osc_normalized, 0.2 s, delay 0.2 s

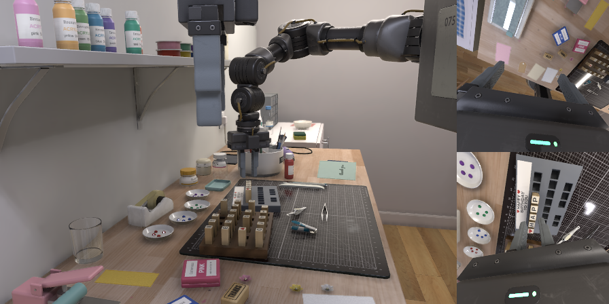R 501 -364 815, 0 0 -100, -95 -31 0, 24. L 558 298 1071, 0 0 -100, 0 -100 0, 110. Base. Camera 537 675 1106, 2 -98 -22, -100 -2 -2

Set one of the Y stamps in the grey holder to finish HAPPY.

[0.008, 0.200, 0.000, -0.004, -0.001, 0.613, 0.56, 0.000, 0.000, 0.000, 0.000, 0.000, 0.000, -1.00, 0.000, 0.000, 0.000]
